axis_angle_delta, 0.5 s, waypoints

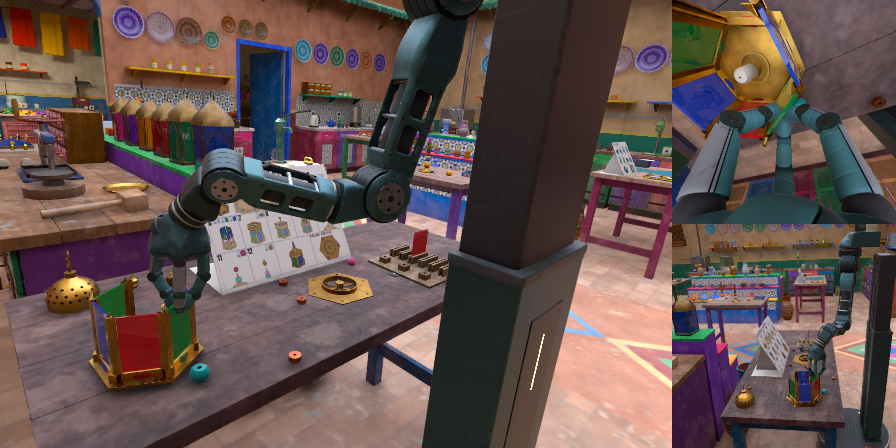R 270 375 128, 6 4 -100, -81 -59 -7, 4, tips 0 -14 153, 8 4 153, -8 4 152. Base. Camera -350 598 466, 70 -65 -29, -66 -75 6

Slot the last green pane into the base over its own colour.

position: 0.0 0.0 0.0; gripper: 2.8; thumb: 0.0 -0.9 -0.1; index: 1.2 0.7 -0.1; middle: -1.2 0.7 0.0
base: 0.0 0.0 0.0
